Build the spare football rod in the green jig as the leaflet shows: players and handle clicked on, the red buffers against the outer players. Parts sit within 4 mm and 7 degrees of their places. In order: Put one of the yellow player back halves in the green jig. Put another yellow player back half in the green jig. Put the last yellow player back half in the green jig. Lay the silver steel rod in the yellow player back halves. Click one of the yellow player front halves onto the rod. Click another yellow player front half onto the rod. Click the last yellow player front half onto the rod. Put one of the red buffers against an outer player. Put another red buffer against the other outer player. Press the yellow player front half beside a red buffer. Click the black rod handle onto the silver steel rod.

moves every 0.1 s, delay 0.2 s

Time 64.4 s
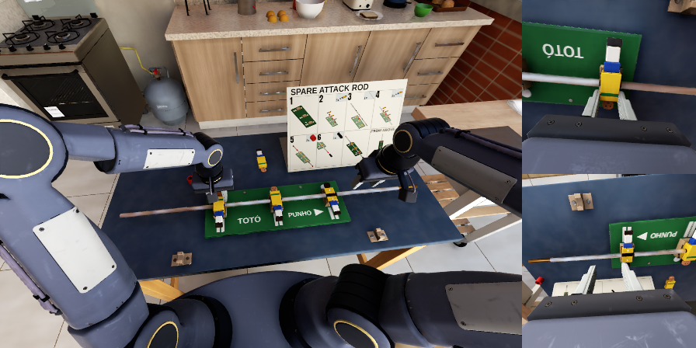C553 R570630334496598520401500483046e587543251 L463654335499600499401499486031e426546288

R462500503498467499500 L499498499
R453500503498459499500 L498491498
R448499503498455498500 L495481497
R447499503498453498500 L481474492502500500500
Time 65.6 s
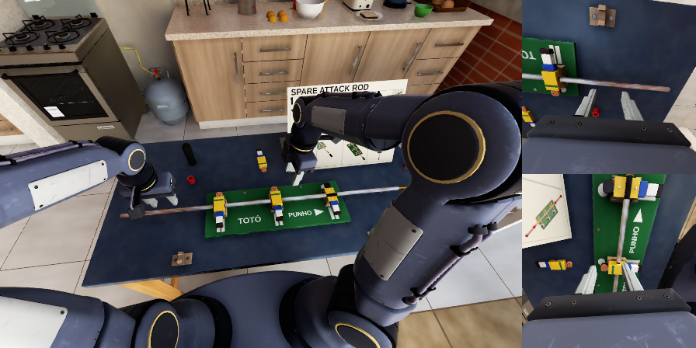C553 R518636347493600496544499410046e543536286 L422636320499599513401501486046e416537245

R477525540503451498500e476524543 L448487480505500501500
R478525541504451499500e480526540 L462490486
R478524540504452499500e484528538 L475493490502500501500
R481521536504458500500e490526533 L488497495
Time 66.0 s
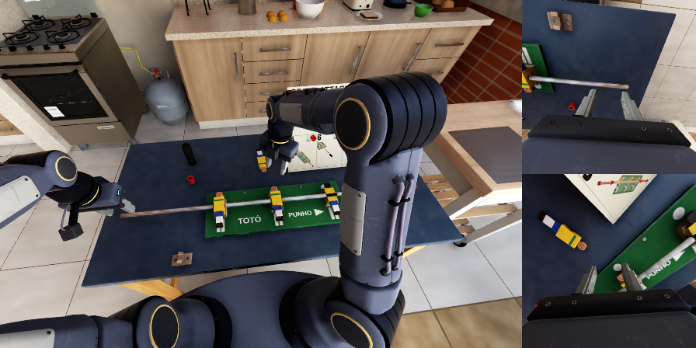C553 R507646363499600496592499460046e532546304 L401631311498598520401501486046e420537233

R484518531503464500500e493524527
R489513523503473500500
R494508515502483501500 L501499499
R498502507502492501500
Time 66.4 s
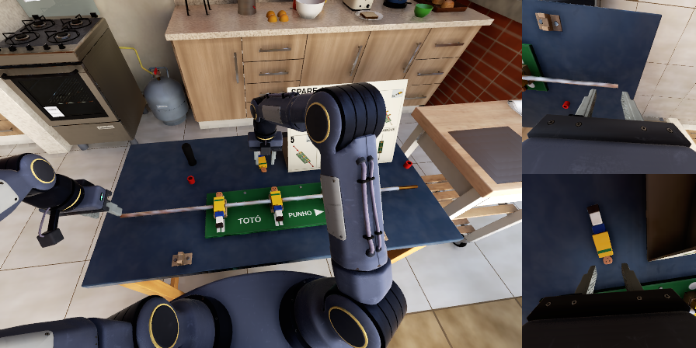C553 R500655376501600499599499512046e529556315 L398630310498598521401501486046e421537232

R500500502501497500500
hold
hold
hold
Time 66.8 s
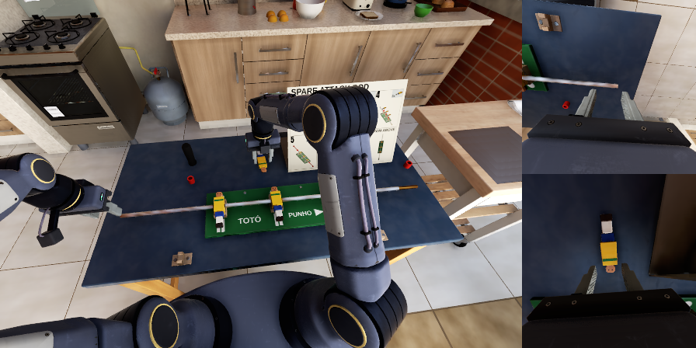C553 R499656378501600500598499520046e529558317 L398630310498598521401500486046e421537232

hold
R502499500 L502499500
hold
R502499499
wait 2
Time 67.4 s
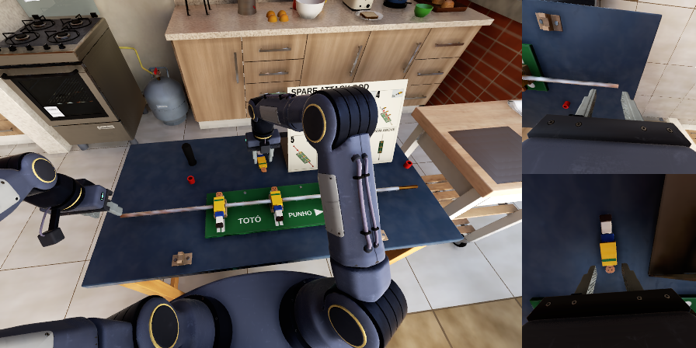C553 R499655378501600500598499519046e529558317 L398630310497598521401500486046e421537232

hold
R501509501
R501518501500501501500e505510511
R501522501e509512513
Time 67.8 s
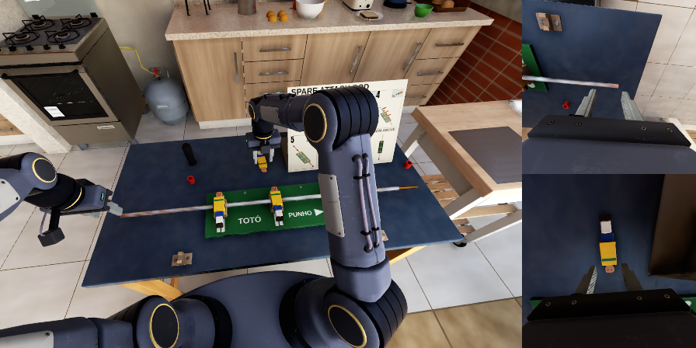C553 R499657378501600500598499519046e529558318 L398630310498598521401500486046e421537232

R501519500
R501512499
R500503499
hold
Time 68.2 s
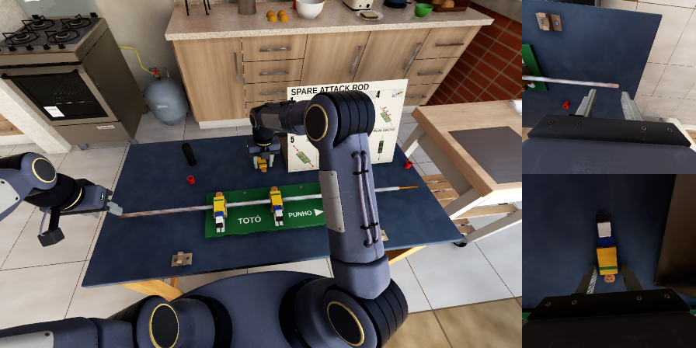C553 R499665378500600500598500519046e531562321 L398630310498598521401500486046e421537232

hold
R501499499500500500460
R501499499500500500460
R501499499500500500460
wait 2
R500500500501500500465
hold
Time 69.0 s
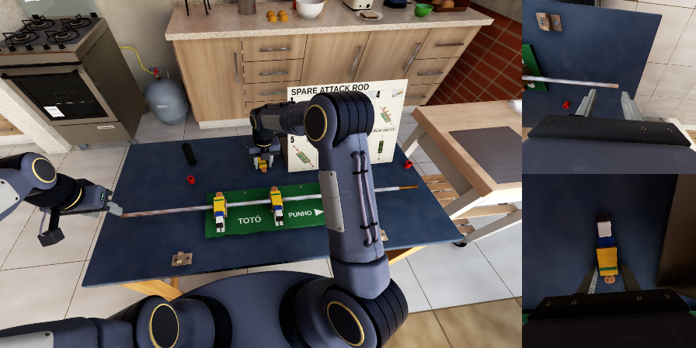C553 R499664378500600500598500518032e531562321 L398630310498598521401500486046e421537232

R501500499
R501495498
R501485498500501500500
R501475492500509500500
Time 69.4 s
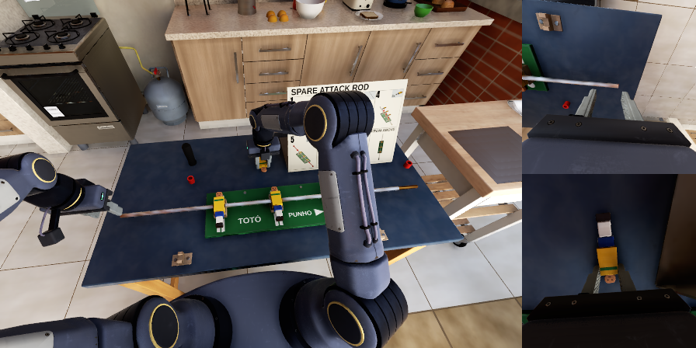C553 R499664379500600500598500518031e531561321 L398630310498598521401500486046e421537232

R502470481500522500500
R504471469500535500500
R505475461500545500500
R508481459499550500500e498473464
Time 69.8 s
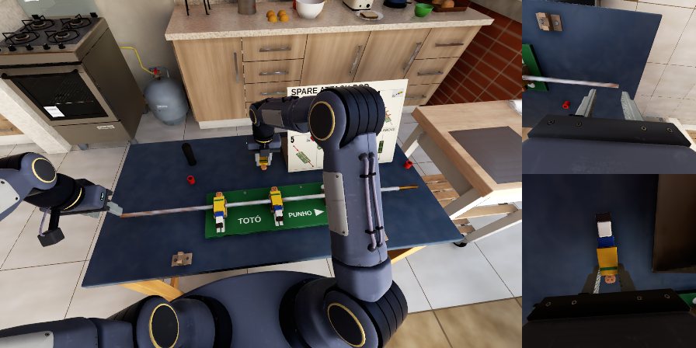C553 R500654373500600501600500497031e532553312 L398630310498598521401500486046e421537232

R511484461499551500500e498477465
R516486465499552500500e501480466
R522488470500551500500e504484469
R529491476500551500500e507486474
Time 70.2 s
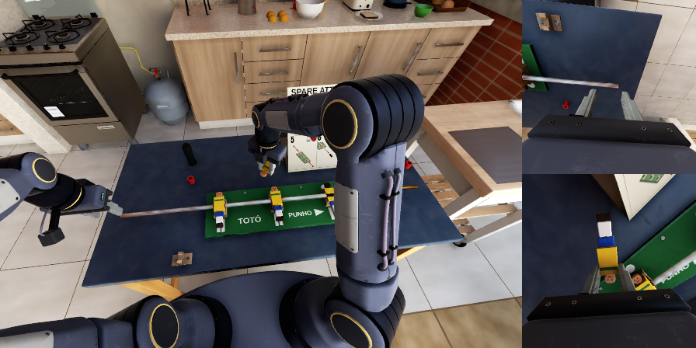C553 R504647357500600501573500432031e532542297 L398630310498598521401500486046e421537232

R535494481499551500500e508489478
R540497486499551500500e508492483
R544499489500551500500e508494486
R547499491500551500500e508495488
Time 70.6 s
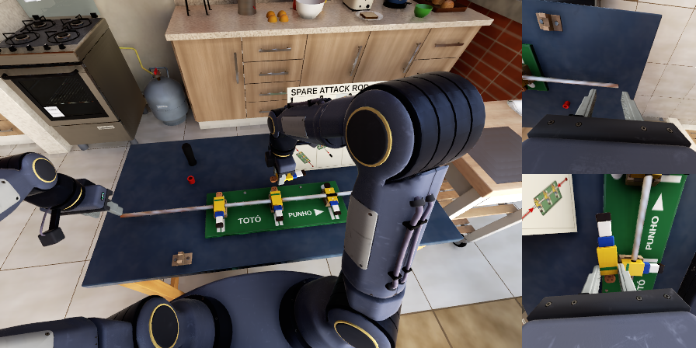C553 R516644348500600500508500400031e536538288 L398630311498598521401500486046e420537232

R546499492500550500500e506497491
R546500494500550500500e503498494
R547500496500551500500
R545501499500549499500
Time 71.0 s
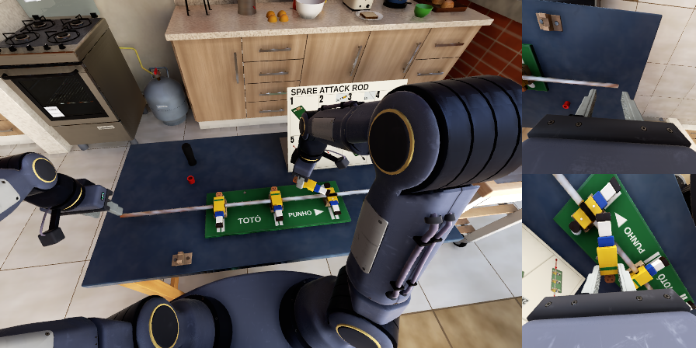C553 R535643345500600500438500421031e539536283 L398630311498598521401500486046e420537232

R540505502500544499500
R531510503500533500500
R517516501500518500500
R506514500500506500500
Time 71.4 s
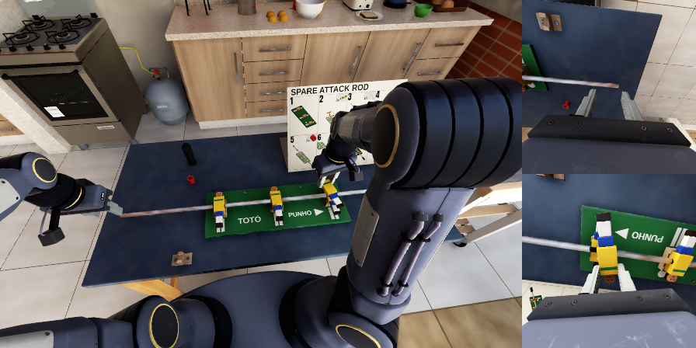C553 R553645345500600500402500478031e538537287 L398630311498598521401500486046e420537232

R501508499
hold
hold
hold
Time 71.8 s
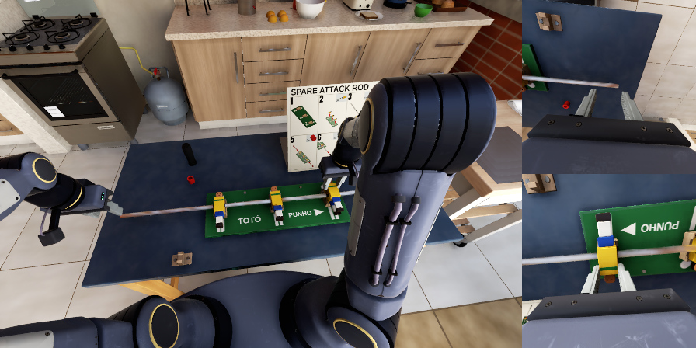C553 R555650346500600500401500488031e537538290 L398630311497598521401500486046e420537232

hold
hold
R499499500
hold
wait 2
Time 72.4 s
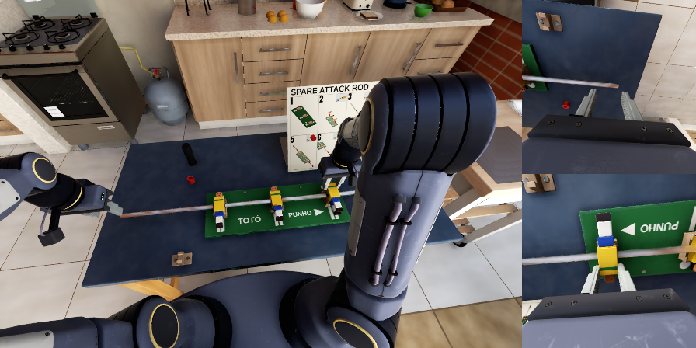C553 R555650346500600500401500487031e537538290 L398630311497598521401500486046e420537232

R501505499501501500500
R502511500
R502512500e495505510
R501510500
R500508499
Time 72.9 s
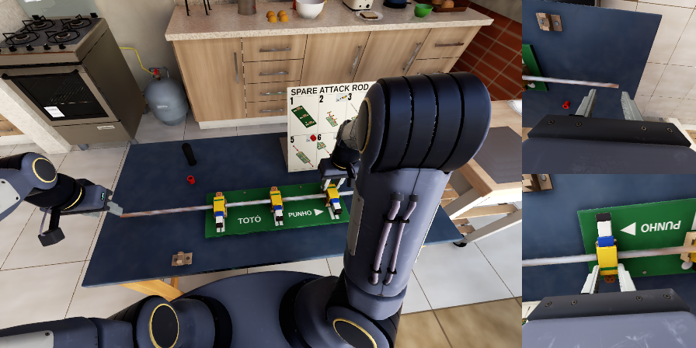C553 R555653346500600501401500488031e536540293 L398630311497598521401500486046e420537232

R500510499501500500500
R500510499
hold
hold
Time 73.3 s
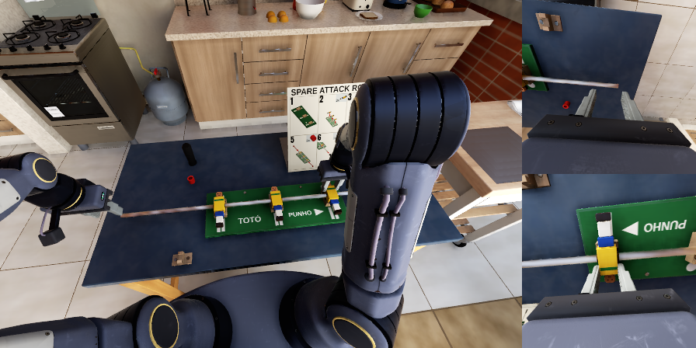C553 R556654347501600502401501488031e536540295 L398630311498598521401500486046e420537233

R500505499
R500501499
R500499499
R500497499
hold
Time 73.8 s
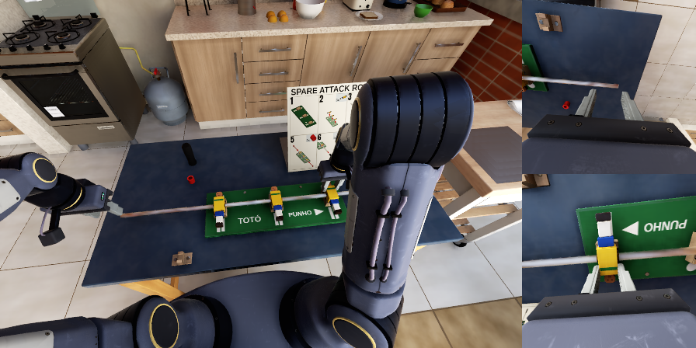C553 R555654346501600502401501488031e536540293 L398630311498598521401500486046e420537232

hold
hold
R500500499500500500515
L501500499500501500500
R500500499 L505502503497505500500
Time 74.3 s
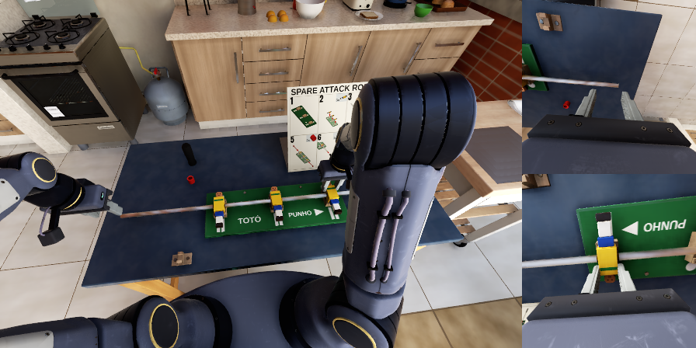C553 R555653346501600502401501488031e536540293 L398630311497598521401500486046e420537232

L509505508493509500500
L515510515489516500500
R501498499 L521513521485522501500
R502490498 L526517527480529503500
